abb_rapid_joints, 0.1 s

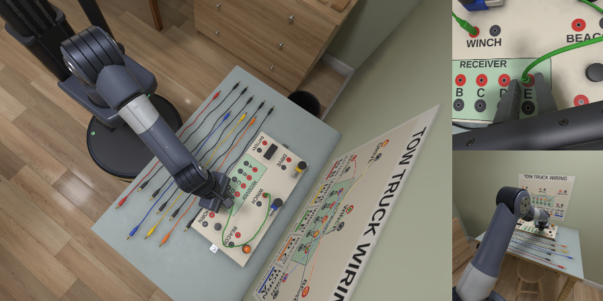R joints 11 48 66 23 38 -41, 711 -72 47, 52 14 -84, 26 -97 0, 21. Torso joints 385. Base. Camera 708 -175 831, -13 29 -95, 80 59 7
MoveAbsJ [11.1,48.3,66.4,23.1,37.9,-41.1], vmax, fine, tool0;
g_MoveTo 21.3;
Set_torso [384.5];
Set_base [0.0,0.0,0.0];

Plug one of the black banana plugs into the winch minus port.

MoveAbsJ [11.2,47.1,67.1,23.0,38.4,-41.0], vmax, fine, tool0;
Set_base [0.0,-0.1,0.0];
